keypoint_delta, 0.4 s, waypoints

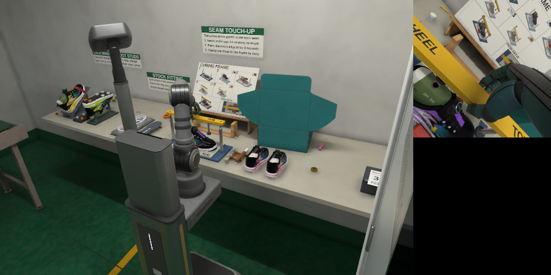R -117 722 1547, 0 100 0, 49 0 87, 28, tips 14 23 104, 19 63 105, 4 64 105. Base. Camera 922, -3 48 87, 100 7 0

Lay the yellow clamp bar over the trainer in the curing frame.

R500506499507500514493500488t504533485i499477493m500489496
